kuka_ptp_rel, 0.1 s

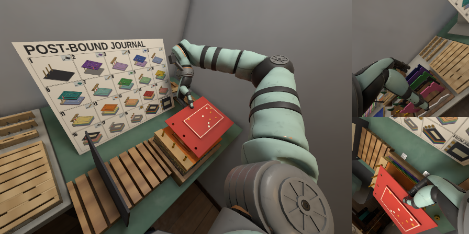R joints 119 91 -110 87 -106 151 145, 395 -380 140, -96 24 -14, 17 10 -98, 0, tips 14 36 104, 15 46 105, 5 44 104. L joints 91 105 -31 134 131 -105 92, 431 270 233, 0 0 -100, -100 0 0, 81, tips 13 10 103, 18 -89 104, 3 -90 105. Torso joints 112. Base. Head -44 32. Camera 222 -63 413, 41 -59 -69, -66 -72 22

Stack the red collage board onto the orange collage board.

R: PTP_REL {A1 -1.00, A2 0.01, A3 0.67, A4 -0.10, A5 1.71, A6 -0.62, A7 0.13}
